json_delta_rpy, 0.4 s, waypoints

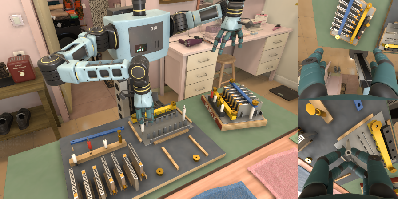R 443 -211 110, 4 7 -100, -77 64 1, 7, tips 19 -11 131, 19 12 131, -19 5 128, -19 -6 128. L 407 246 292, 0 0 -100, 0 -100 0, 112, tips 19 66 131, 19 -66 131, -19 -66 131, -19 66 131. Base. Camera 964 -510 607, -71 43 -56, 53 85 -3

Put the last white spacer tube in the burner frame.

{"right": {"position": {"x": -0.2, "y": 0.7, "z": -25.6}, "rotation": {"roll": 0.0, "pitch": -0.2, "yaw": 0.0}, "grip": 0.00, "thumb": {"thumb_x": 0.0, "thumb_y": 10.6, "thumb_z": -4.1}, "index": {"index_x": 0.0, "index_y": -17.0, "index_z": -7.5}, "middle": {"middle_x": 0.0, "middle_y": -8.3, "middle_z": -4.5}, "ring": {"ring_x": 0.0, "ring_y": 8.2, "ring_z": -4.2}}, "left": {"position": {"x": -0.3, "y": -0.1, "z": 0.1}, "rotation": {"roll": 0.0, "pitch": -0.1, "yaw": 0.0}}}
